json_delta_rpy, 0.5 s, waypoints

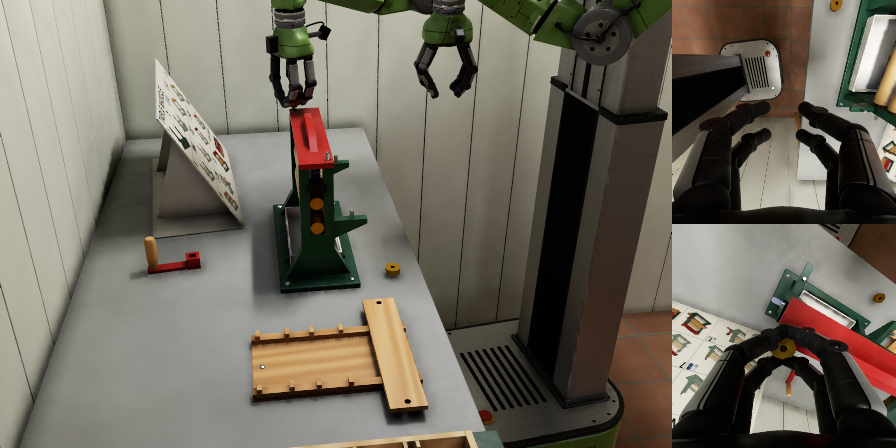R 549 -66 272, 0 0 -100, -39 92 0, 0, tips 21 0 145, 18 7 147, -18 2 145, -18 -6 147. L 261 24 299, -1 -1 -100, 99 -13 -1, 30, tips 19 23 146, 18 -23 146, -18 -23 146, -18 23 146. Base. Camera 785 1319 763, -20 -85 -49, -97 23 -1

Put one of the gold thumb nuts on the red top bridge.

{"right": {"position": {"x": -0.2, "y": 0.0, "z": -4.7}, "rotation": {"roll": 0.3, "pitch": 0.1, "yaw": 0.0}, "thumb": {"thumb_x": -2.0, "thumb_y": 9.9, "thumb_z": -5.4}, "index": {"index_x": 0.0, "index_y": -21.2, "index_z": -11.1}, "middle": {"middle_x": 0.0, "middle_y": -16.3, "middle_z": -9.1}, "ring": {"ring_x": 0.0, "ring_y": 20.3, "ring_z": -11.3}}, "left": {"position": {"x": -0.1, "y": 0.1, "z": 0.0}, "rotation": {"roll": 0.0, "pitch": 0.1, "yaw": 0.0}, "thumb": {"thumb_x": 0.0, "thumb_y": 0.4, "thumb_z": -0.5}, "index": {"index_x": 0.0, "index_y": -1.0, "index_z": -0.1}, "middle": {"middle_x": 0.0, "middle_y": 0.1, "middle_z": 0.1}, "ring": {"ring_x": 0.0, "ring_y": -0.1, "ring_z": 0.0}}}
